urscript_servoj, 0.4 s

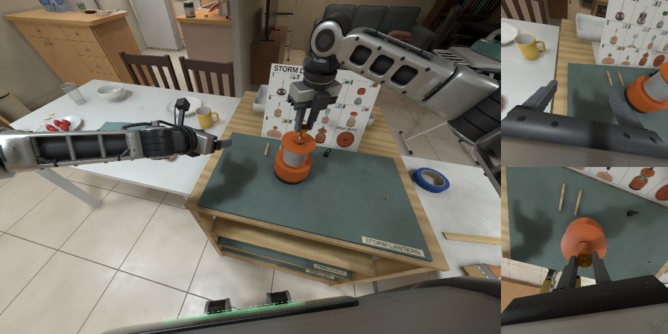R joints 81 40 -73 90 83 -101 -142, 490 -202 1027, 0 0 -100, 18 -98 0, 27. L joints 83 42 -105 110 23 -38 -108, 537 63 969, 69 -45 -57, -54 -84 0, 97. Torso joints 459. Base. Head -6 51. Camera 116 -8 1326, 63 -7 -78, -11 -99 0
servoj([1.4170, 0.7029, -1.2726, 1.5788, 1.4503, -1.7694, -2.4729]) # right
rq_move(193) # right
servoj([1.4401, 0.7322, -1.8370, 1.9114, 0.3967, -0.6571, -1.8862]) # left
rq_move(30) # left
set_torso([0.459])
set_base([0.000, 0.000, 0.0000])
set_head([-0.1067, 0.8900])

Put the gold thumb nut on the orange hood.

servoj([1.4084, 0.7028, -1.2752, 1.5791, 1.4416, -1.7597, -2.4738]) # right
rq_move(254) # right
servoj([1.4395, 0.7320, -1.8369, 1.9108, 0.3958, -0.6564, -1.8857]) # left
set_base([0.000, 0.000, 0.0001])
